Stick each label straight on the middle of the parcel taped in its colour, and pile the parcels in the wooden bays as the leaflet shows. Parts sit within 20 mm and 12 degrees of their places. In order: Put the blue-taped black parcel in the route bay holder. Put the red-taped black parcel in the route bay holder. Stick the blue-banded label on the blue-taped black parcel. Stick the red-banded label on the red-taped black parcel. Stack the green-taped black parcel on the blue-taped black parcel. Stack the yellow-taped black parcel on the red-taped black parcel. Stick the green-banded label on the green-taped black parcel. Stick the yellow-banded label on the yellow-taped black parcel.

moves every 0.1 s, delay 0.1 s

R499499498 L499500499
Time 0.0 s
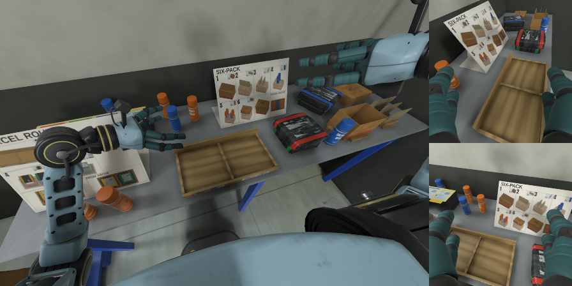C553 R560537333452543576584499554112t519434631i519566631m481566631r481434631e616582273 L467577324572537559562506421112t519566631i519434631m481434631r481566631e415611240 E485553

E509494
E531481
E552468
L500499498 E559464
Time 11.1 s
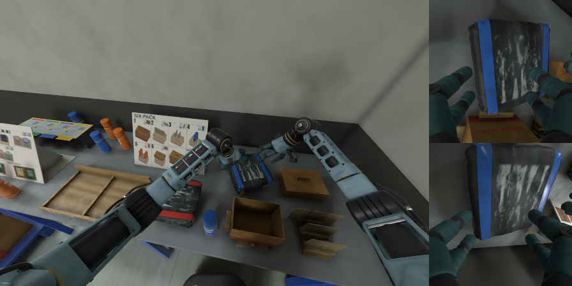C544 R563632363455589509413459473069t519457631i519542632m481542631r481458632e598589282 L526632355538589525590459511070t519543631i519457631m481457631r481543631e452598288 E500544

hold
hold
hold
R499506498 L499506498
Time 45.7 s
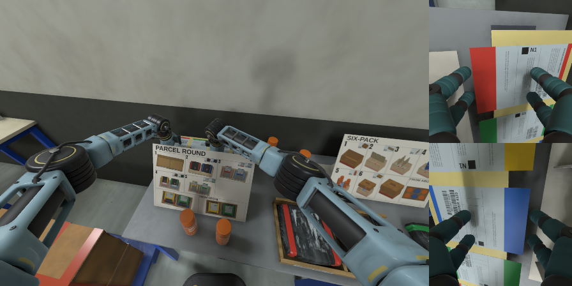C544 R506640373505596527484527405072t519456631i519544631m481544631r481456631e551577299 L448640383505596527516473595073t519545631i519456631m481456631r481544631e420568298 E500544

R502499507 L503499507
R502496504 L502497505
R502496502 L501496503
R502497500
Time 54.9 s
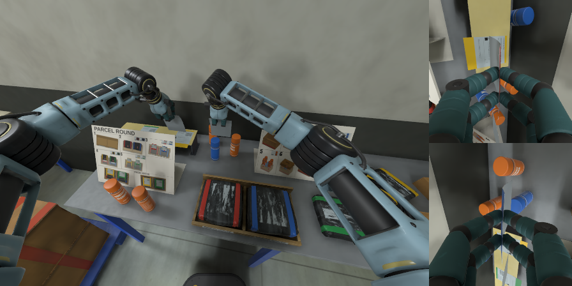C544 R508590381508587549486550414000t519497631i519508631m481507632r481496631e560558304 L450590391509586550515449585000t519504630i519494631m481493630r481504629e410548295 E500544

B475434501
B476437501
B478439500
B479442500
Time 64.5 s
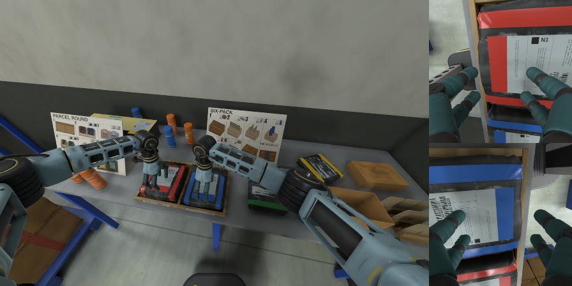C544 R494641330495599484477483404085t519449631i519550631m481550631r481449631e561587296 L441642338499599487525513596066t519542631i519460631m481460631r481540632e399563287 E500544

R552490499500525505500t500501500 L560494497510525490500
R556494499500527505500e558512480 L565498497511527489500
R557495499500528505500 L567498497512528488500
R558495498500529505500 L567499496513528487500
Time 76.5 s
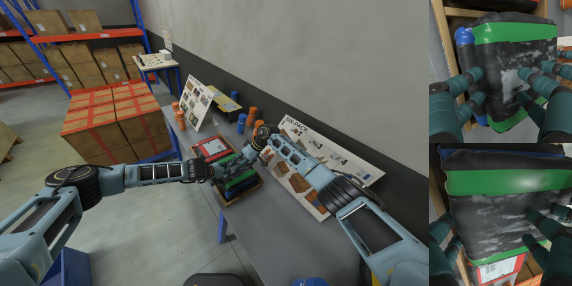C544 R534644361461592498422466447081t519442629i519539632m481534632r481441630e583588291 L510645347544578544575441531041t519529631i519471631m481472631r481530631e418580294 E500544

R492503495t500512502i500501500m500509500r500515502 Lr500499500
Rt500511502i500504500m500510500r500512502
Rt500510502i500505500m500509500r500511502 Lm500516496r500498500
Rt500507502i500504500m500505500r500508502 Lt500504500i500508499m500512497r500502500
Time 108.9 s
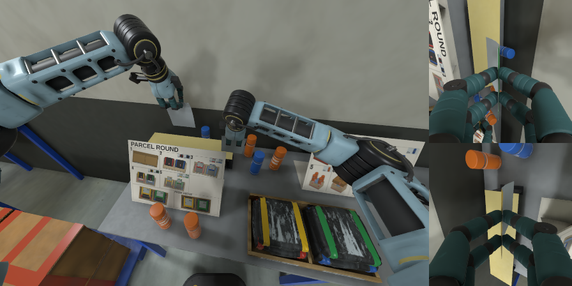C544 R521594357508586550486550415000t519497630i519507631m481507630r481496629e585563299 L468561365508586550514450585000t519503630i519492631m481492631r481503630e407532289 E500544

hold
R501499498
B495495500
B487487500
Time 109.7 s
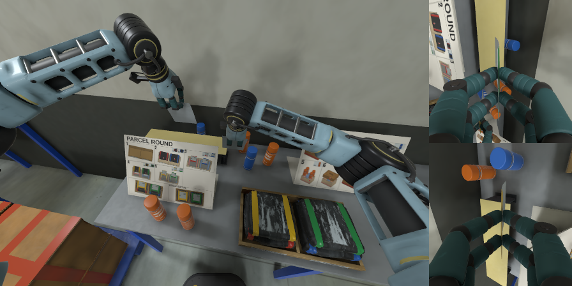C544 R522594356508586550486550415000t519497630i519507631m481507630r481496629e586563298 L468561364508586550514450585000t519503630i519492631m481492631r481503630e408532289 E500544

B456456500
B455455500
B456456501
B460459501
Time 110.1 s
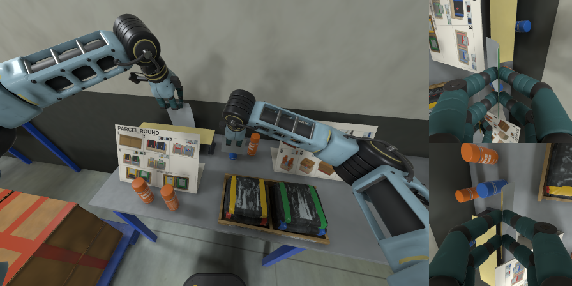C544 R521594357508586550486550415000t519497630i519507631m481507630r481496629e585563299 L467561365508586550514450585000t519503630i519492631m481492631r481503630e407532290 E500544

B465464500
B471470500
B478478500
B487487500
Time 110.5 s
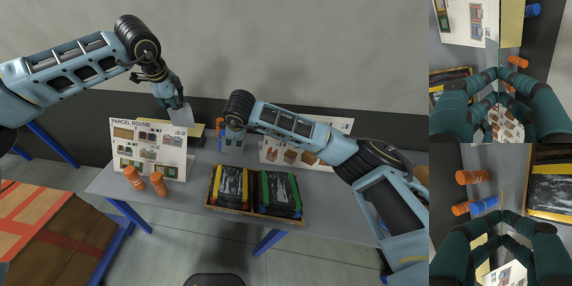C544 R520594358508586550486550415000t519497630i519507631m481507630r481496629e583563301 L467561366507586550514450585000t519503630i519492631m481492631r481503630e406533291 E500544

hold
hold
hold
hold
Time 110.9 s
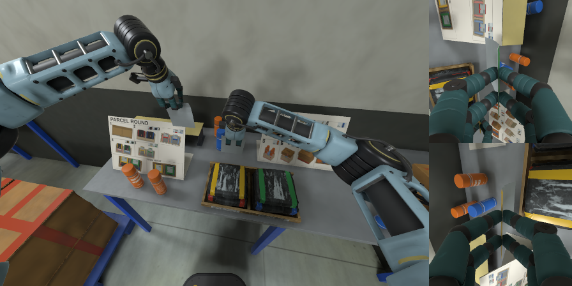C544 R521594357508586550486550415000t519497630i519507631m481507630r481496629e585563299 L468562366508587549514450585000t519503630i519492631m481492631r481503630e408532289 E500544

hold
hold
hold
hold
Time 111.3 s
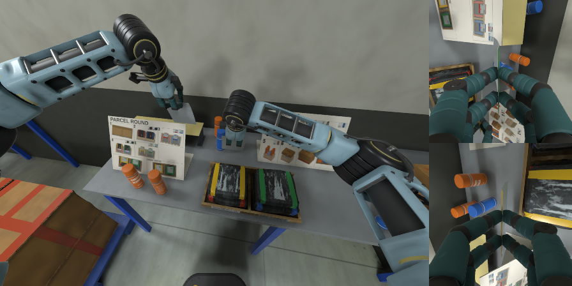C544 R521594357508586550486550415000t519497630i519507631m481507631r481496629e585563300 L467561365507586550514450585000t519503630i519492631m481492631r481503630e406532290 E500544

hold
R499509499
R499519498 L499500498
R499533496500499500500
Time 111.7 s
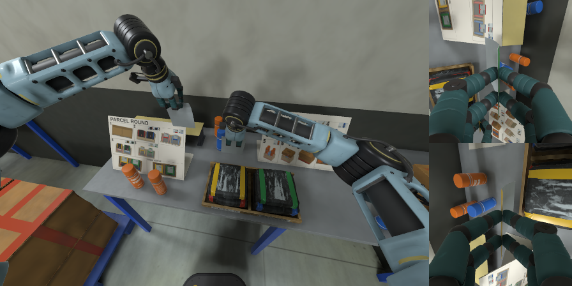C544 R521596357508586550486550415000t519497630i519507631m481507630r481496629e585564299 L467561365508586550514450585000t519503630i519492631m481492631r481503630e407532289 E500544

R498542492499498500500 L499500499
R497541486i500483491 L500500499499500500500
R496535478
R496526471
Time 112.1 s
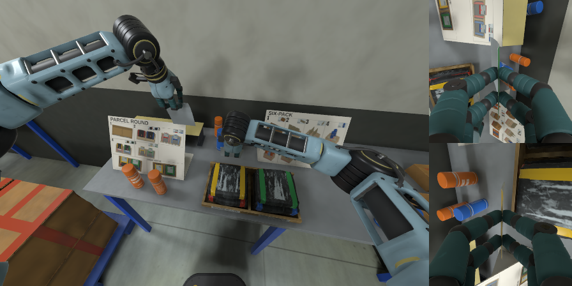C544 R520610353507587549488550414000t519497630i519507631m481507630r481496629e586570297 L467562365508587549514450586000t519503630i519492631m481492631r481503630e407532289 E500544

R495521466499500500500
R495519466497500500500 L500499498
R495521467496500500500
R496524471494500501500
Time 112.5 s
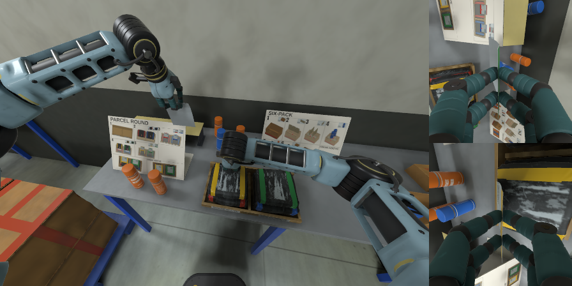C544 R518618342507588547488548413000t519497630i519507631m481507630r481496629e587574296 L467561365508587549514450586000t519503630i519492631m481492631r481503630e407533290 E500544

R496526475492500501500
R497527480491500501500
R498527484491500501500
R499525489491500502500
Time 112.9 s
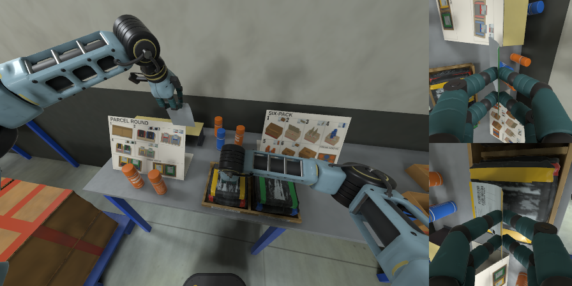C544 R517627335506592539487539409000t519497630i519507631m481507630r481496629e587579294 L467562365508587549514451586000t519503630i519492631m481492631r481503630e407533290 E500544

R499522492491500502500
R500516496493500501500
R500510498495500501500
R501505499497500501500
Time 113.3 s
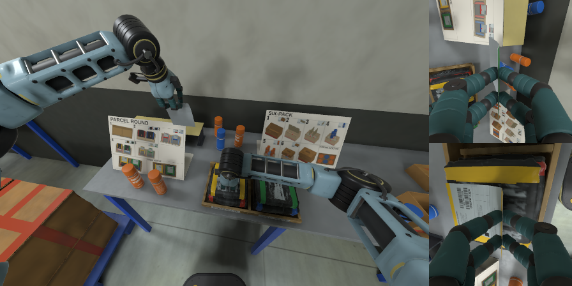C544 R516634333505595530487531406000t519497630i519507631m481507631r481496629e587581293 L467562365508587549514450586000t519503630i519492631m481492631r481503630e407533290 E500544

hold
hold
hold
hold
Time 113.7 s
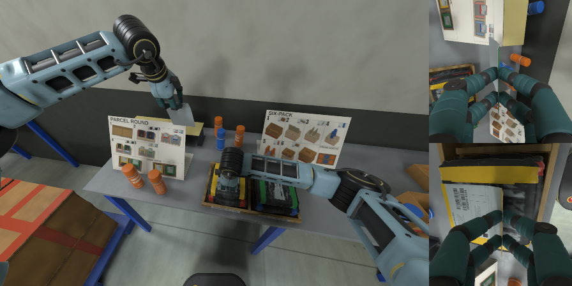C544 R516634333504596529487529405000t519497630i519507631m481507630r481496629e587581293 L467562365508587549514450586000t519503630i519492631m481492631r481503630e407533290 E500544

hold
L501500499
R500500500
L501500499
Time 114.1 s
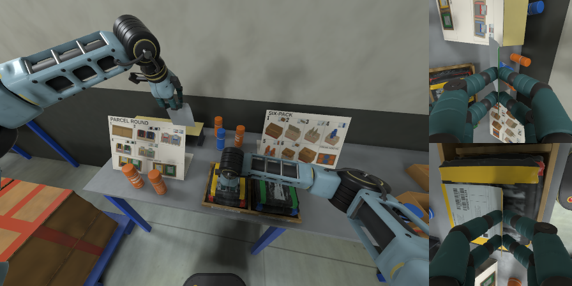C544 R516634333504596529487529405000t519497630i519507631m481507631r481496629e587581293 L467562366508587549514450586000t519503630i519492631m481492631r481503630e407533290 E500544

hold
hold
R502499504498500500500t500506497i500491496m500491496r500508496
R503497508495500501500t500499500i500499500m500499500r500499500
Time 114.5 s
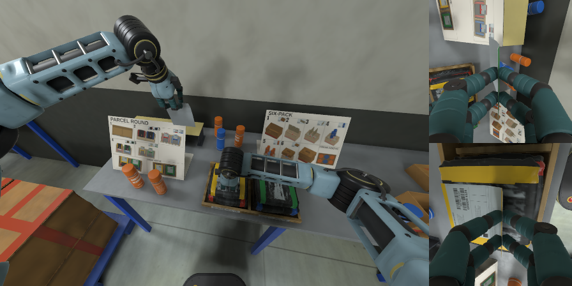C544 R516634333504596528487529405000t519497630i519508631m481507631r481496629e586581293 L467562366508587549514450586000t519503630i519492631m481492631r481503630e407533290 E500544

R504496511492501502500t500498500i500502500m500502500r500498500
R504497512490501502500t500496500i500504500m500504500r500496500
R503500508487501502500t500488500i500511500m500510500r500489501
R501503503485501503500t500477500i500523499m500522499r500479501
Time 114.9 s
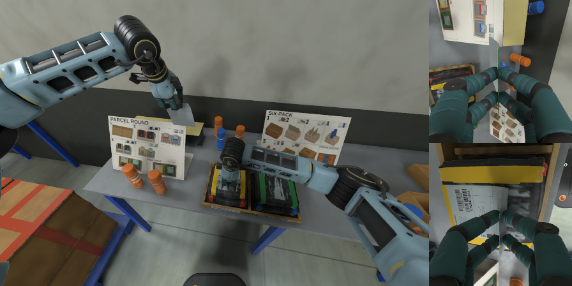C544 R517634337503599517485517403005t519491631i519512631m481512631r481491630e585580294 L467562366508587549514450586000t519503630i519492631m481492631r481503630e407533290 E500544

R500505499484500503500t500482501i500524499m500523499r500482501
R500507497483500503500t500490500i500521498m500516499
R500507497483500503500i500514498m500504500
R500507497483500503500i500508499m500496500
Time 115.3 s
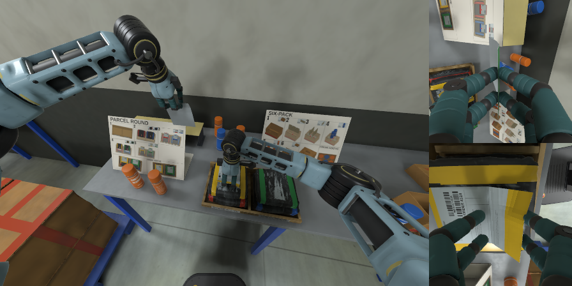C544 R517636336499600496485496401045t519473631i519535630m481533631r481474631e581581295 L467562366508587549514450586000t519503630i519492631m481492631r481503630e407533290 E500544

R500508497487500502500i500504500m500494501 Lm500516492
R501509498491500501500i500501500m500493500
R501509498i500499501m500494500
R501508499i500493502m500495500
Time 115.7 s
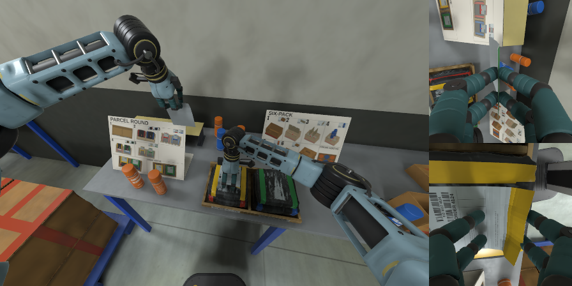C544 R517639336498599483485483403047t519473631i519537630m481527631r481473631e578582296 L467562365508587549514450586000t519503630i519492631m481492631r481503630e407533290 E500544

Ri500491502
Rt500502500i500497501m500496499r500504500
R500505498t500505499i500494499m500492498r500509499
Rt500506499i500495499m500492498r500509498
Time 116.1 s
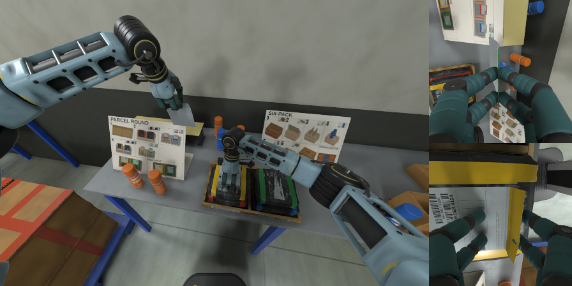C544 R517640336498599484485484402039t519475630i519530631m481522630r481476630e577582296 L467562366508587549514450586000t519503630i519492631m481492631r481503630e407533290 E500544

Ri500496499r500506499
Rt500499500i500508500m500505500r500499500
Ri500508501m500508502
Ri500508501
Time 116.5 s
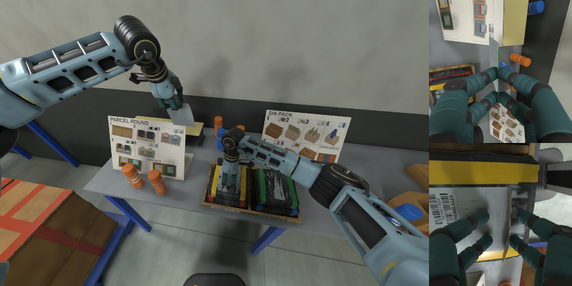C544 R517640336498599484485483403038t519478629i519532631m481520629r481481629e577582296 L467562366508587549514450586000t519503630i519492631m481492631r481503630e407533290 E500544

Ri500508501m500508502
Ri500508500m500508501
Ri500508500m500508501
Rt500499501i500508500m500508501
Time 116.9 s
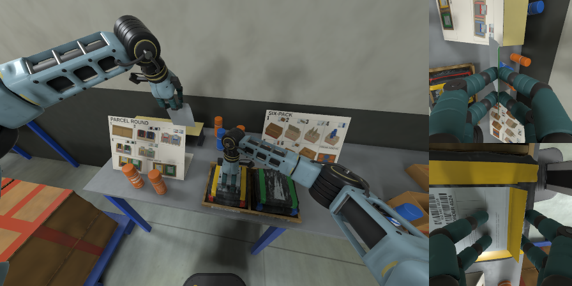C544 R517640336498599484485483403046t519478629i519541631m481530631r481480629e577582296 L467562366508587549514450586000t519503630i519492631m481492631r481503630e407533290 E500544

Ri500508500m500508501
Ri500508499m500508500
Ri500507499m500508500
hold
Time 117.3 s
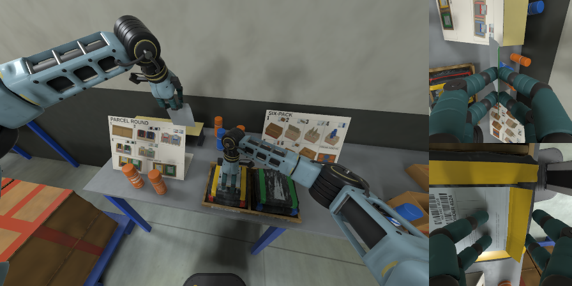C544 R517640336498599484485483403055t519478629i519549631m481538632r481480629e577582296 L467562366508587549514450586000t519503630i519492631m481492631r481503630e407533290 E500544

hold
hold
R501500499i500502500m500506499
R501497499t500499500i500501500m500502500r500499500
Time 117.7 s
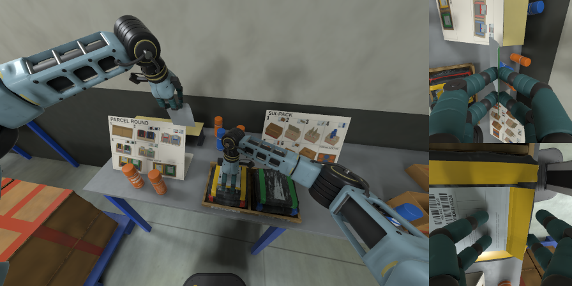C544 R517640336498599483485483403058t519478629i519552631m481542632r481480629e577582296 L467562366508587549514450586000t519503630i519492631m481492631r481503630e407533290 E500544

R501489499m500499500
R501480500501500501500t500495500i500502500m500500501r500496500 L502501499
R505471501503498501500t500477502i500514500m500514500r500475502 L504505497501498500500
R509467504506497500500t500467502m500522500r500463502 L508512496501496500500
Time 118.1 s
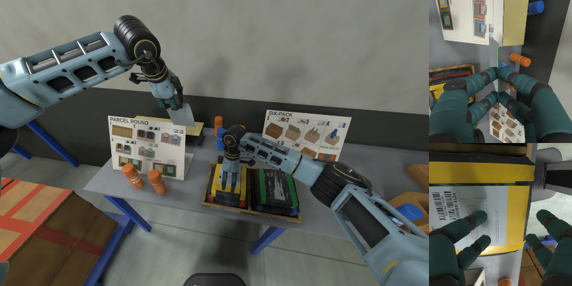C544 R518634336497599485486484402070t519470630i519556631m481546632r481474630e579580296 L468562365507587549513450586000t519503630i519492631m481492631r481503630e407533290 E500544

R516466507511495500500t500470501m500520499r500466501 L512521494500494500500
R521466511515493500500t500482499i500504500 L517530493500493500500
R526468513518491501500m500501499r500490499 L521536492500491500500
R528469515520490500500m500496499 L523540491500490500500
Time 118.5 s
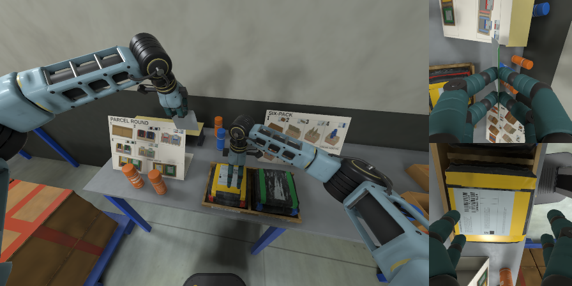C544 R524623340497600501493500400110t519440631i519566631m481565632r481441632e588575295 L472572364503587550506450586000t519503630i519492631m481492631r481503630e409535292 E500544

R529470516520490500500t500499500i500497500 L524541491500490500500
R529470516521490500500i500495500 L524542490500490500500
R529471516521490500500i500495500 L523542490500490499500
R528472516521490500500 L522541491501489499500
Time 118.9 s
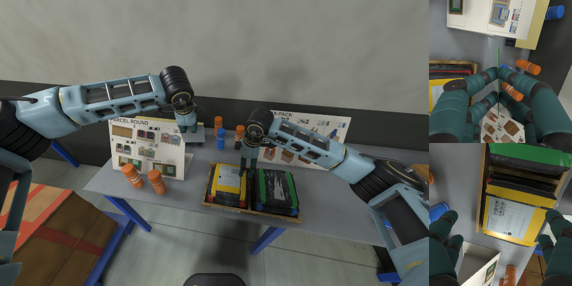C544 R534612347495597525505525403107t519439631i519562631m481560631r481439631e599571290 L480586361497587550495450586000t519503630i519492631m481492631r481503630e415539296 E500544

R527474515519491500500 L521538492501490500500
R524476513517492501500m500501500 L519534492500491500500
R518481510514494501500 L514526494500494500500e517508507
R512487506510496500500 L509519495500496500500
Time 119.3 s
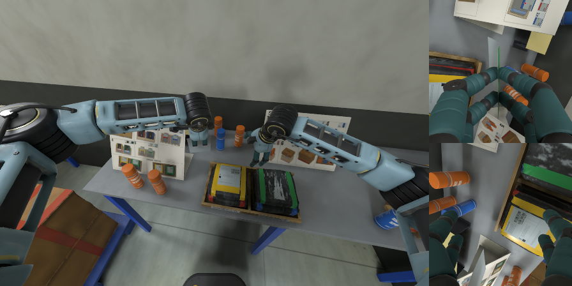C544 R542604353491589544514545412106t519439631i519561631m481561631r481439631e608568283 L487599359491586549485450585000t519503630i519492631m481492631r481503630e422543300 E500544

R505493503 L505510497
R502496501502499500500
hold
hold
